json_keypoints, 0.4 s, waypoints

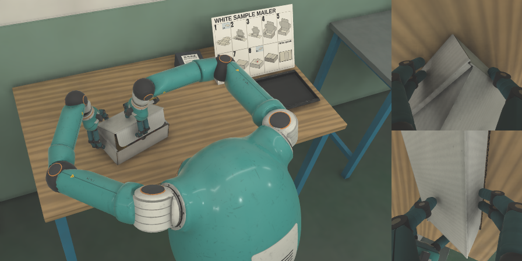R 500 16 932, 27 1 -96, -96 -3 -27, 67, tips 0 -41 145, 12 42 147, -12 43 147. L 581 103 859, 1 -37 -93, 69 -67 28, 101, tips 0 60 145, 12 -58 146, -12 -58 146. Base. Camera -416 582 2123, 48 -46 -75, -61 -78 10
{"right": {"points": [466.9, 14.9, 1047.1, 541.4, 17.1, 943.5, 458.0, 14.5, 919.8], "thumb": [0.0, -41.4, 145.4], "index": [11.5, 42.1, 146.5], "middle": [-11.5, 42.7, 146.8]}, "left": {"points": [580.2, 147.4, 970.4, 623.0, 62.3, 875.7, 539.8, 143.1, 842.4], "thumb": [0.0, 59.8, 145.0], "index": [11.5, -58.0, 146.4], "middle": [-11.5, -58.1, 146.4]}, "base": [0.0, 0.0, 0.000]}

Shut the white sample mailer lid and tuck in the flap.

{"right": {"points": [470.4, 15.4, 1045.3, 542.3, 18.2, 940.7, 462.8, 15.8, 918.6], "thumb": [0.0, -41.9, 144.9], "index": [11.5, 38.1, 146.5], "middle": [-11.5, 37.2, 145.8]}, "left": {"points": [579.7, 147.1, 970.5, 621.3, 62.6, 875.5, 540.3, 142.0, 842.8], "thumb": [0.0, 56.7, 146.0], "index": [11.5, -57.8, 146.1], "middle": [-11.5, -57.7, 146.4]}, "base": [0.1, -0.1, 0.000]}
